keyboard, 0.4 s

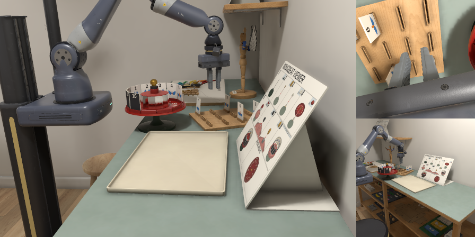R 126 246 1276, -1 100 0, -95 -1 -30, 20. Base. Camera 398, -1 28 96, 100 5 0

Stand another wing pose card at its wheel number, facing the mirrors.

> d77 f29 s15 e2
